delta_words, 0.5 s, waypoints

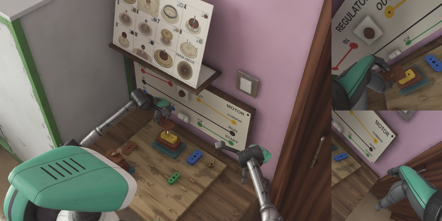R 250 1112 789, 0 100 0, 48 0 88, 96, tips 15 -12 123, 21 106 124, 4 106 125, -13 107 122, -28 104 102. L -54 1214 1118, 0 100 1, -60 0 -80, 31, tips 15 -24 124, 24 -68 125, 7 -72 125, -10 -43 56, -22 -42 51. Base. Camera 1385, -2 72 69, 100 3 0

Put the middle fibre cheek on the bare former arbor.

R right 1 tipaway 0 L right 19 down 13 near 17 tipaway 0 close 14t500494499i500499500m500504499r500500500l501500501 B500500500
